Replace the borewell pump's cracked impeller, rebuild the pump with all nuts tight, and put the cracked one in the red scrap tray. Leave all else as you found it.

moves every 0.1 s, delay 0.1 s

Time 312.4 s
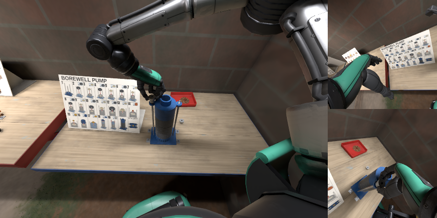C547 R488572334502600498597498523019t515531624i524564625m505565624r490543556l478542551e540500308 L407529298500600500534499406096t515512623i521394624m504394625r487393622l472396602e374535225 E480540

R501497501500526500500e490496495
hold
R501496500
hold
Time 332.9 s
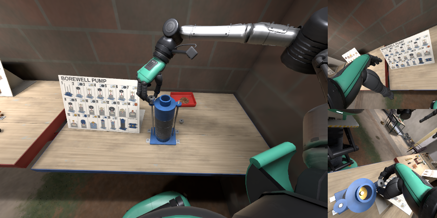C547 R488573334501600500415501448019t515529624i524563624m506564624r490541558l479540553e579516310 L407529298500600500534499406096t515512623i521394624m504394625r487393622l472396602e373536225 E480540

R498500498500550500500
R498500498500545500500i498490497r500501499l500501499
R498501499501542500500e497463480
R499501499501540499500e489461482
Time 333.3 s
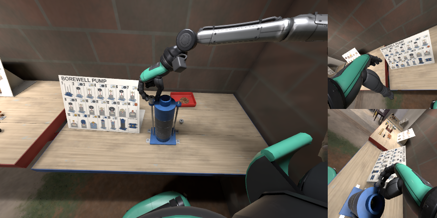C547 R488573334500600499402500518019t513529624i524563624m506564624r490541557l478541552e589508301 L407529298500600500534500406096t515512623i521394624m504394625r487393622l472396602e373536225 E480540

R499501499501537498500t507528490r500501499l500501499e488472489
R499502500501537498500e488487499
R499502500501542498500e485498509
R500502500501547498500e479505517
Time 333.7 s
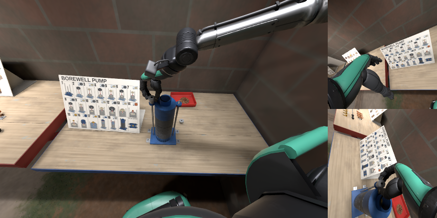C547 R488573334500600499426500567019t512530624i524563624m506565625r490543556l478542551e585497296 L407529298500600500534500406096t515512623i521394624m504394625r487393622l472396602e374536225 E480540

R500502501501552498500e468504521
R500502501501556498500t508526490i498489496m499487495
R500501502501558498500
R500501502501559498500e440487507
